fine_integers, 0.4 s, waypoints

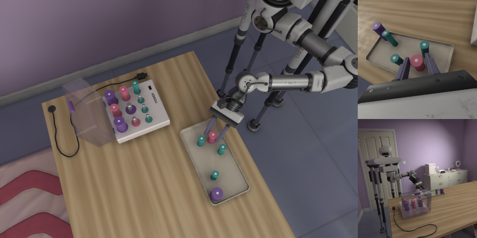R 711 172 58, 78 14 -61, 18 -98 -1, 39. Base. Camera 1021 330 959, -27 -29 -92, -73 68 0
71107,17182,5776,-27363,-2394,-13415,3935,0,0,0

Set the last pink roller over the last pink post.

71119,17189,5765,-27363,-2393,-13409,35,-2,2,2
